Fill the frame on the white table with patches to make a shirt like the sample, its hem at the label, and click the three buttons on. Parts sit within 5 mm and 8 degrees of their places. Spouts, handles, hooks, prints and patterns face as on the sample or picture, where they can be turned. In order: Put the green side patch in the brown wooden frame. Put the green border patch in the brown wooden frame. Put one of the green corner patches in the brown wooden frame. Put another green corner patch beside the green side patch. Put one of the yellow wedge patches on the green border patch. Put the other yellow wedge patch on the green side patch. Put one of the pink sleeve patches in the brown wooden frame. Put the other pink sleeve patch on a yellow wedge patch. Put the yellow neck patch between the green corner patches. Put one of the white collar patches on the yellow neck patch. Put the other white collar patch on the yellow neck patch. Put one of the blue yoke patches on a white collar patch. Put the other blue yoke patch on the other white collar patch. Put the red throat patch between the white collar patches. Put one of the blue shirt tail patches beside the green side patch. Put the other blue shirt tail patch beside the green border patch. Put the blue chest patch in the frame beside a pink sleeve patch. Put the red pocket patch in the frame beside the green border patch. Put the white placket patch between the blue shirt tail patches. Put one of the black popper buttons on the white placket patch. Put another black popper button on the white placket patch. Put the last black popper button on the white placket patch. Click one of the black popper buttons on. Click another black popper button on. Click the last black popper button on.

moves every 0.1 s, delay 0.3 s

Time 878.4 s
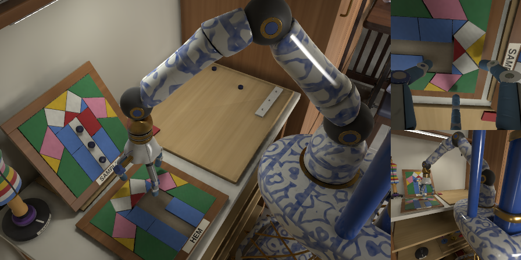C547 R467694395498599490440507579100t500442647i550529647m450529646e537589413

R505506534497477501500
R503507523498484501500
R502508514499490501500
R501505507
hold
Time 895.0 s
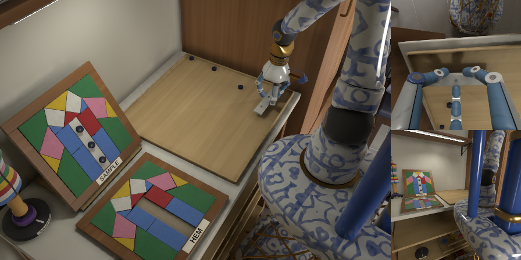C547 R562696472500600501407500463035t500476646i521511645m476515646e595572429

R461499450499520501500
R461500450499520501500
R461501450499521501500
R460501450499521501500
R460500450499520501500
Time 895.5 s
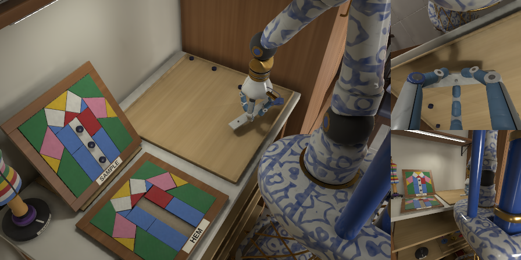C547 R542694445500600501400500499033t500476646i519509644m477515646e585568416

R460500451499520501500
R460500450499520501500
R460500450499520501500
R460500449499520501500
R460500449499520501500
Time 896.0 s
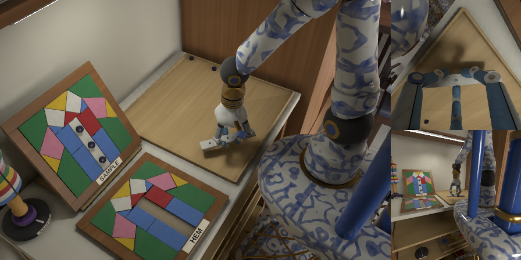C547 R521694418500600501407500537033t500476646i519509644m477515646e574570414

R460501450499520501500
R459501450499520501500e463515493
R460500450499520501500
R462501451499520501500
R464502454499518501500
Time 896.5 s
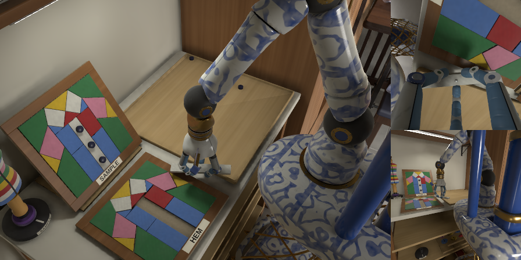C547 R499694390500600500428500569033t500476646i519509644m477515646e555576411

R469506462500515501500
R475509470500513501500
R484511479499509501500
R491511488499504501500
R496507496500502501500
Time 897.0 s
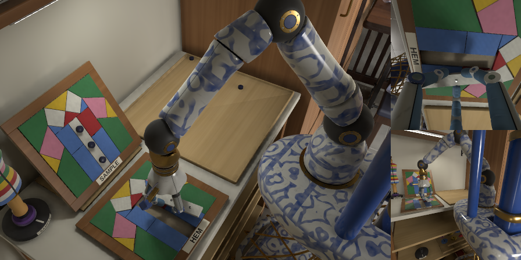C547 R481697367500600500453500588033t500476646i519509644m477515646e538586401

hold
R500500500
hold
R500500500500500501500
R501502500500501505500
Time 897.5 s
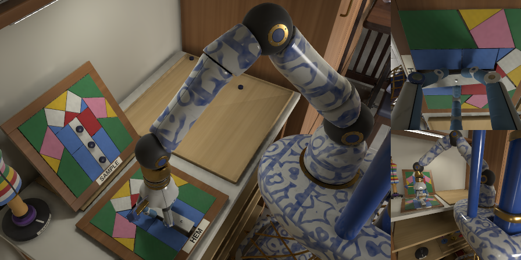C547 R479700364500600500457500590033t500476646i519509644m477515646e535588399

R501503500501502509500
R501503500
R500502499501500502500
hold
hold
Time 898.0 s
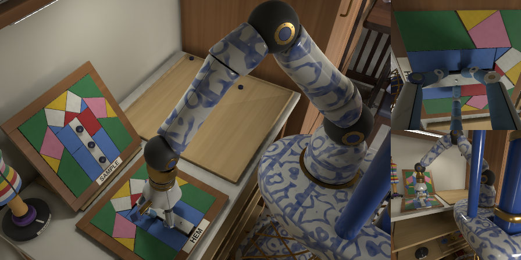C547 R479701364491600501459496591033t500476646i519509644m477515646e538586397

hold
R501500501
R501500501499501500500
R501499501
hold
hold
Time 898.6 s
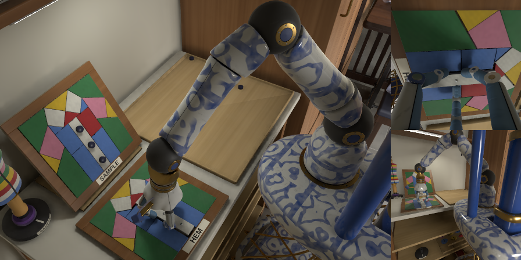C547 R479701364491600501460496591033t500476646i519509644m477515646e538586396

hold
Rt500501499i500502500m504496498
Rt500496500i505505501m499499499
Rt500492501i509507502m495501500
Rt500492501i509507502m495501501
hold
Rt500498500i502502500
R500498500500500499500i500501500
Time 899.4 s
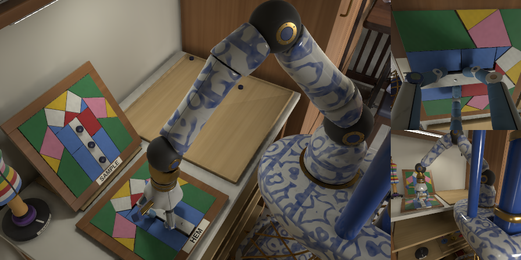C547 R479701364491600500460496591043t500470646i525514646m474515646e538586397

R500496500500500498500
R500495500500500497500
R500495500500500497500
R500497500500500498500
hold
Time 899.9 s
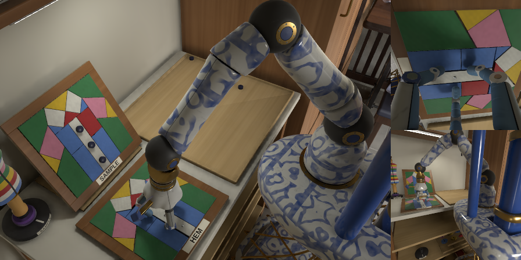C547 R479700364493600500460497591050t500467646i528517646m472516647e538586397

hold
R502495506t500499500i501500500
R506490513
R512489525
R517491537500499499500e520486520
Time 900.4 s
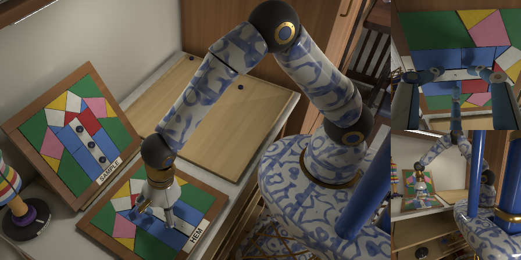C547 R479699364495600500460498591050t500467646i528517646m472516647e538586398

R522494547e523486524
R525498554
R526499556500499499500
R527500557
R527500557
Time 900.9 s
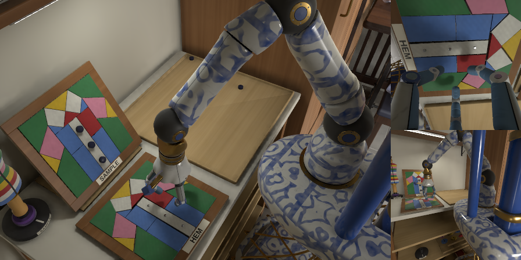C547 R488694383495600500459498591051t500466647i529517646m472516647e550578408

R527500556500499499500
R527500556
R526500557501499499500
R526500557501499498500
R526499556
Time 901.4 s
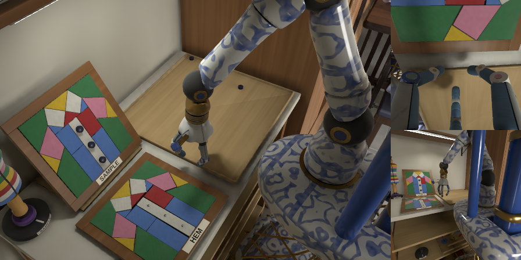C547 R503694415496600499457499590051t500466646i529517646m472516647e564573417

R527499556500499499500e516501518
R527499556e515503520
R526500557501499499500e512504520
R526500556e511506521
R526500557501499499500
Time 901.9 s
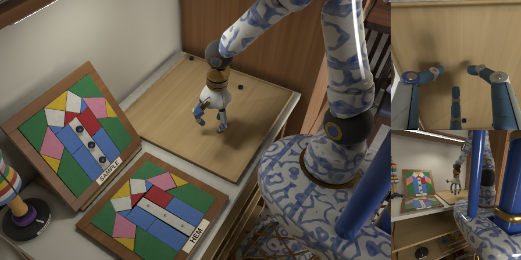C547 R517694446497600499456500590051t500466646i529517646m472516647e573573426

R526500557
R525501555501499499500
R523503550
R520506543
R516510534
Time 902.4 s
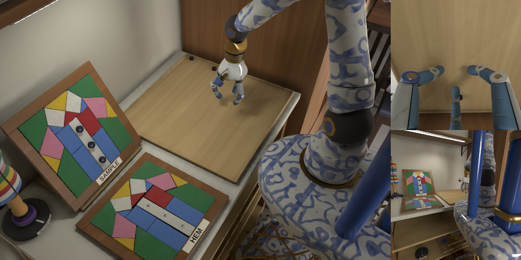C547 R532694478498600499454500589051t500466646i529517646m472516647e579578439

R510512522
R505511512501499499500
R502507505
R500502501500500500500
hold
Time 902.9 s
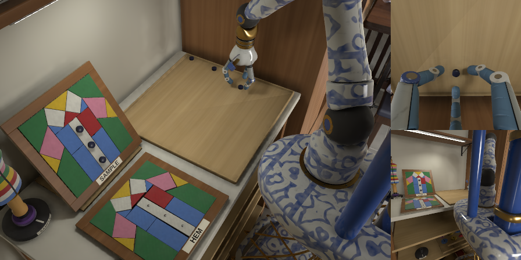C547 R541699497499600500454500589051t500466646i529517646m472516647e581584449

hold
R500507500501500500500t500503500i498499500m503498499
R500512500t500508500i493496500m508495499
R500510499t500512500i490494500m511494500
R500506500t500512500i490494500m510494500
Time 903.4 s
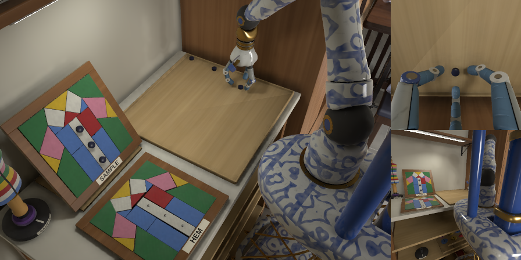C547 R541701498499600500453500588051t500466646i529517646m472516647e580585450

R500503500t500512500i490494500m510494500
R500501500t500510500i490494500m505498500
Rt500505500i496498500m505498500
Rt500504500i496497500m504498500
Rt500502499i497498498m504497498
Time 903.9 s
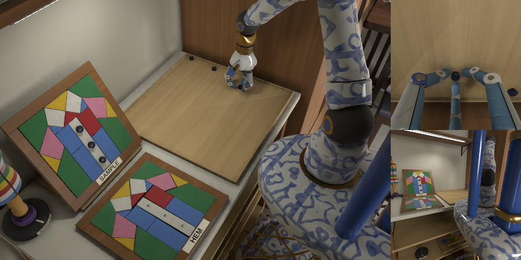C547 R541705498499600501453499588021t500482647i517510647m484509647e580586451

Rt500504498i494497497m506496497
R500500500
R500493500m505497497
R499484498t500504498
R492479486
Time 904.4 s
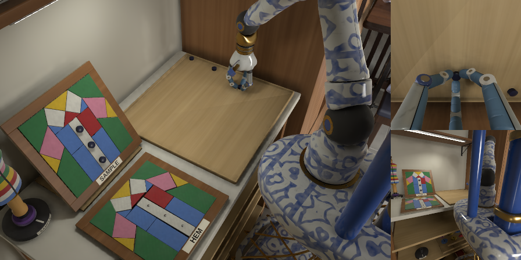C547 R541705498499600500453499588015t500485647i514508647m487508647e580586451

R484479473
R476485459e494486477
R471493450e491488478
R469498446
R468499446
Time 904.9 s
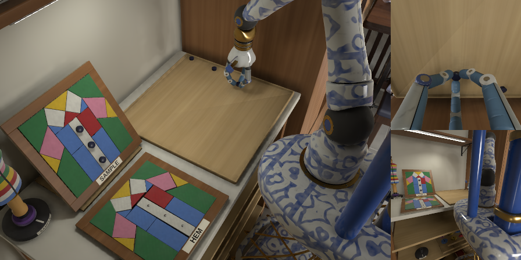C547 R536696489499600501453499588015t500485646i514508647m486508646e579580442

R468500446
R468500446
R468499446
R469500445
R468500446
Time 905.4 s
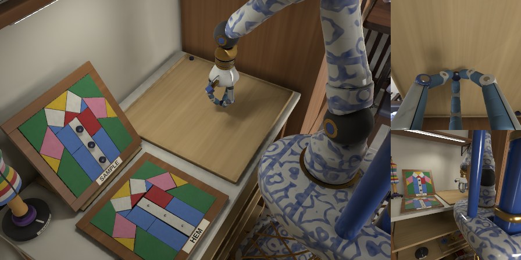C547 R519695459500600501453499588015t500485646i514508647m486508646e570576430

R468500446
R468499446
R468500446e478507490
R468500446
R468500446
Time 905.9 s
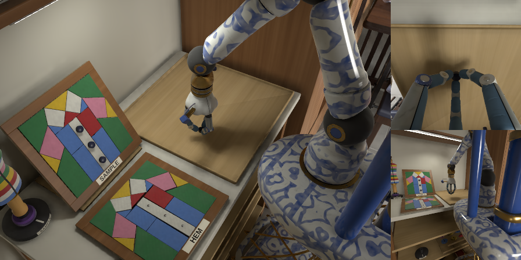C547 R501695429500600501453499588015t500485646i514508647m486508646e559576421

R468499446
R468499447
R469500448
R471502450
R476504458
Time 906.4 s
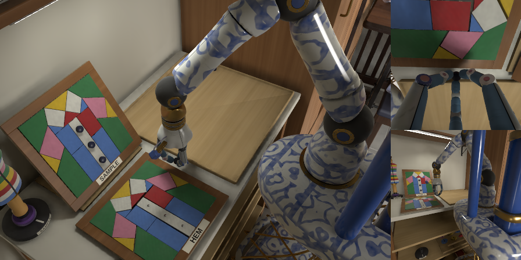C547 R484694398500600501453500588015t500485646i514508647m486508646e545582412

R481506467
R486508477e485514493
R492509486e489510497
R496506494
hold
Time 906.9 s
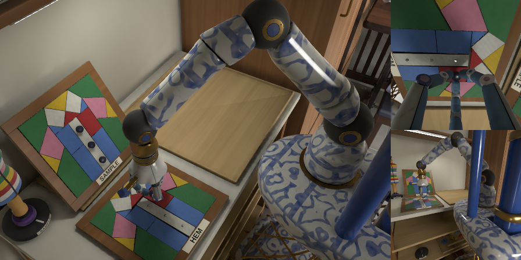C547 R470697375500600500453500588015t500485646i514508647m486508646e532591403

hold
hold
hold
R500502501499500500500
R501504501
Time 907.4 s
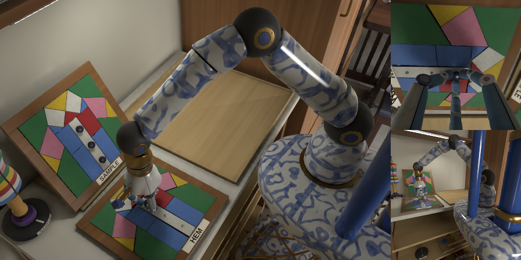C547 R469699373500600500453500588015t500485646i514508647m486508646e531593403

R501505500
R500504500
R500502500
R500501500
R500501500
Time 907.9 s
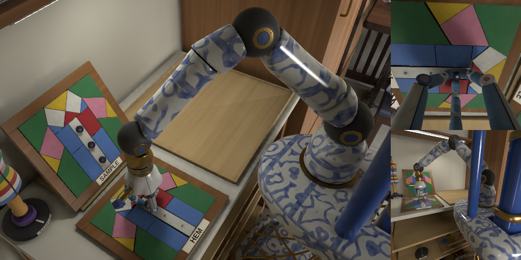C547 R469701373500600499453501588015t500485646i514508647m486508646e530593403

hold
hold
Rt500503499i496497498m504498499
Rt500501499i499499499m501499499
Rt500499500i501500500m499500500
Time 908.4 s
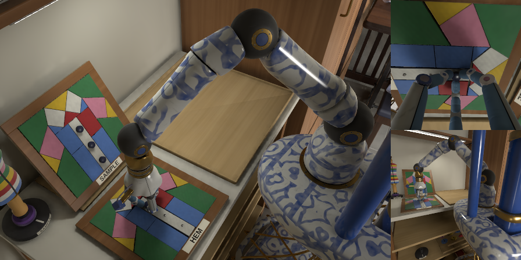C547 R469701373500600499453501588015t500485647i514508646m486508647e530593403

Rt500499500i501501500m499501500
Rt500498500i502501500m498501500
Rt500497500i502502500m498501500
Rm498501500
Rt500498500i501501500
R501499500
R501495500t500499500
R500490500
R500488500
R500489500
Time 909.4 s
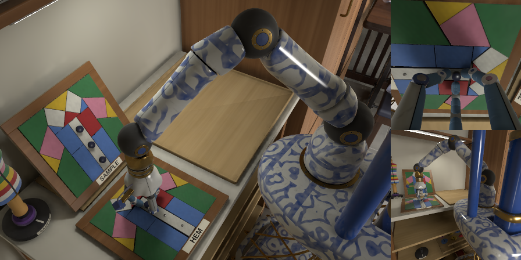C547 R469700373500600499453501588023t500481647i517510647m483509647e530593403

R500494500
hold
hold
R502497507500498500500t500498500i501501500m498501500
R505494516500497500500
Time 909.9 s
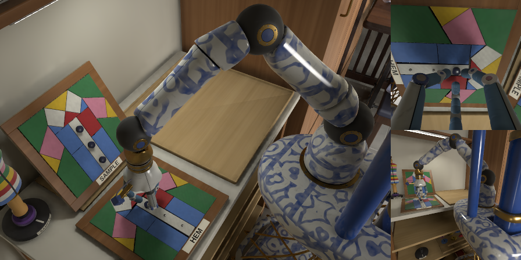C547 R469696373500600499453501588023t500480647i517510647m483509647e532591403

R510495528500495500500t500499500m499501500
R513496539500492500500i501500500
R516498550500490500500
R518499556500489500500
R519499558500489499500
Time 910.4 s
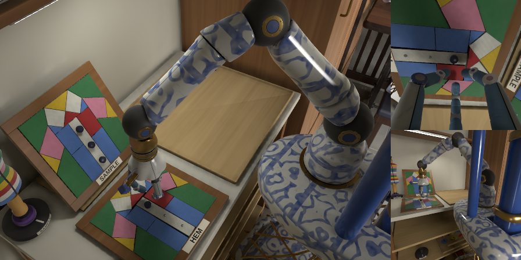C547 R472694384499600499446500584026t500479647i518511647m482510647e537587409

R520500559501489499500e520495528
R520501559501488499500
R519500558500488500500
R519499559500489500500
R520500559501489500500
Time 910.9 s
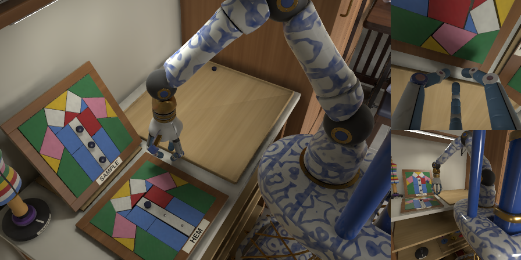C547 R483694417500600499429500570026t500479647i518511647m482510647e549583424

R519500558501488499500
R519500558500488499500
R519500559500488500500e518507527
R520500559501488500500e518509526
R519500558501489500500e516511524
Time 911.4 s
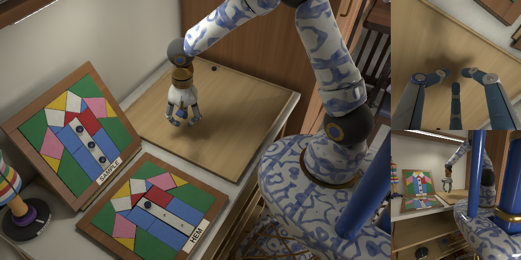C547 R493694449500600499415500553026t500479647i518511647m482510647e559584437

R519500558501489500500e515513524
R519500559501488500500
R519500559501488500500
R518500558501489500500
R519500558501489500500
